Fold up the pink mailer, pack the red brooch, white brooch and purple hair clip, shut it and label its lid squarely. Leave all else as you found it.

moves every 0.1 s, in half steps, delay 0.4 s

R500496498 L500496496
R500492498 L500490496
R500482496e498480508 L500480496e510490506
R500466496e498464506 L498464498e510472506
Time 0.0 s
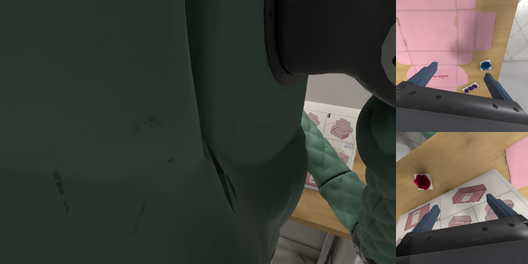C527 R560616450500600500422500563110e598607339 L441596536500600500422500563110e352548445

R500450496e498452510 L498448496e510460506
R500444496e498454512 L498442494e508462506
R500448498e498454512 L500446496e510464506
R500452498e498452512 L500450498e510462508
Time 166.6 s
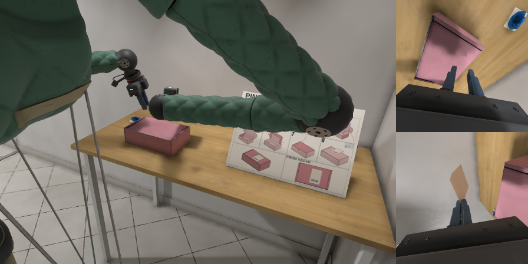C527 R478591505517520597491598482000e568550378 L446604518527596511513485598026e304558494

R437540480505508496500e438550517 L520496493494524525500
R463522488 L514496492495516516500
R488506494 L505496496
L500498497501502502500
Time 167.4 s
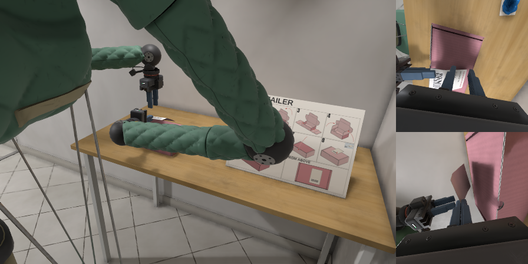C527 R453608498528513595494599488000e544573384 L453603517500600499543500590029e327553506

R503498498
R504500499
R503500498
hold
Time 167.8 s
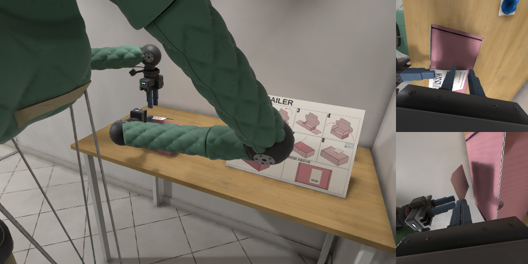C527 R453608498528514595494599488000e544573384 L453603517500600500544500590029e327553506

hold
hold
R498514497500500503500 L524512482
R494528495499500506500 L548526468
R492538493499500508500 L563534457
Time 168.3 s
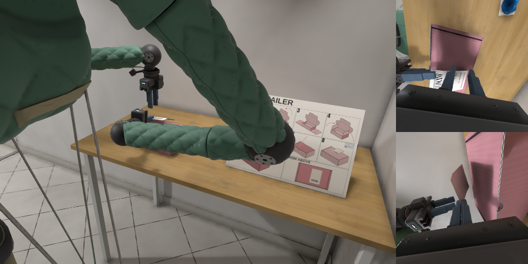C527 R454609498528514595494599488000e544573384 L453603517500600500544500590029e327553506

R495536494497502510500 L559528462
R497536492496500508500e491508502 L538518474
R495530494494500505500e496502505
R498516497
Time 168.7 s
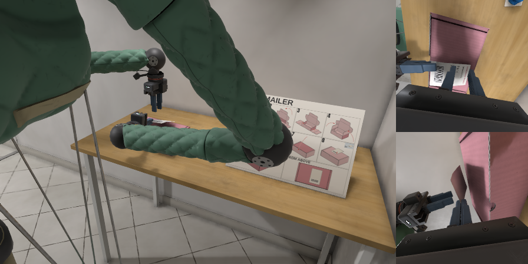C527 R453613498527515595491599487000e543574383 L459607513500600500544500590029e332555505

R496504498
hold
hold
hold
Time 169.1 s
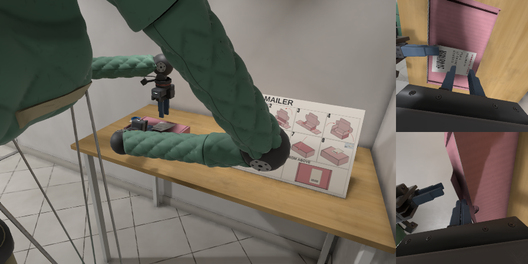C527 R452620497527519594486598484000e541576382 L466610509500600500544500590029e339559504

hold
hold
hold
hold
L499538498
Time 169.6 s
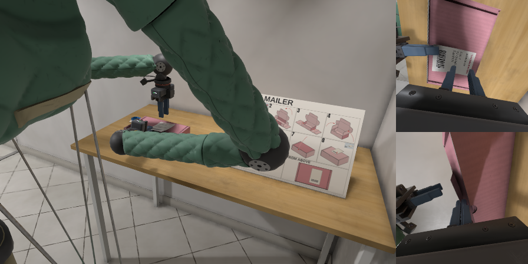C527 R452620497527519594486598484000e541576382 L465610509500600500544500590029e339559504

L499574498
L498578497
R500500500 L499552498
L499526498
R500494500500500500522
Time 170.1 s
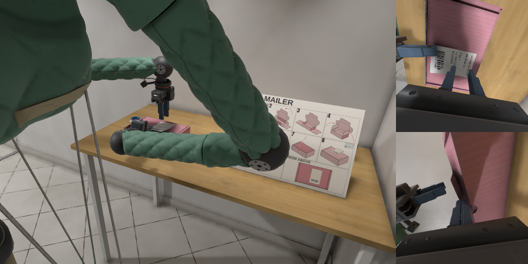C527 R452620497527519594486598484000e541576382 L465616509500600500544500590029e339559503

R499484498 L498518497
R499476498
R499476498
R497490490502498499505 L498516497
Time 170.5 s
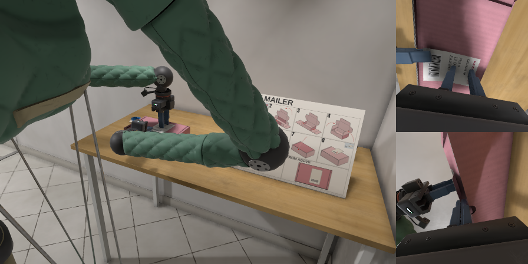C527 R452621497527520594486598483000e541576382 L465623509500600500544500590030e340562500

R498486464 L498504497
R501474436500500500500e521494469 L498492497
R517466424e537482456 L499490496
R536460425498500501504e549470449 L497490492
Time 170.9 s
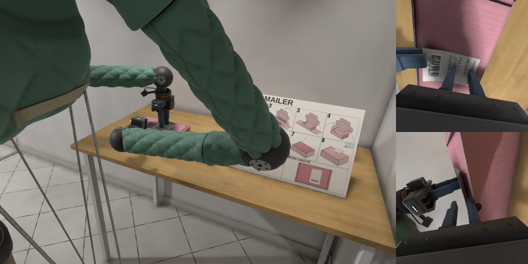C527 R452618497527520594486598483025e541575382 L465623509501600501544499590029e339562500

R547460426e553464444 L488492474
R547462426498500501500e553462444 L477494454
R548462431e553458444 L472494444
R550464437498500501500e551454445 L471498449
